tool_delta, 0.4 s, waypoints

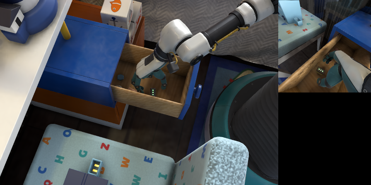R 39 893 347, 20 92 -33, -98 20 -6, 60, tips 15 9 124, 23 84 125, 6 85 125, -10 41 66, -21 39 59. Camera 1370, -1 94 35, 100 1 0

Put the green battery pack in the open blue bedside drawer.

R529484423500500500499t500500500i500500500m500500500r500500500l500500500
